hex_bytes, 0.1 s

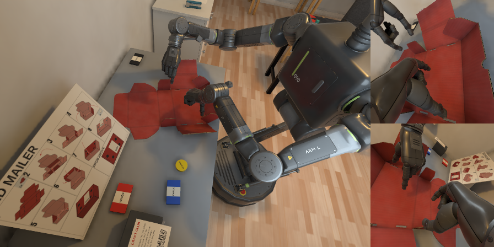R 8 624 686, -1 99 -10, -18 -10 -98, 32, tips 15 16 124, 15 82 125, 6 44 74, -10 40 66, -21 39 59. L 116 690 568, 0 100 0, 63 0 -78, 71, tips 15 12 123, 15 -105 124, 7 -44 74, -10 -40 66, -22 -39 59. Base. Camera 1503, 9 83 55, 99 -10 0

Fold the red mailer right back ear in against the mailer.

7527B88457FC8007EBCE07FF8198018007CF801800800800800800800800800800802803851800800800400800800800800800800800800800800800800800800800800800800
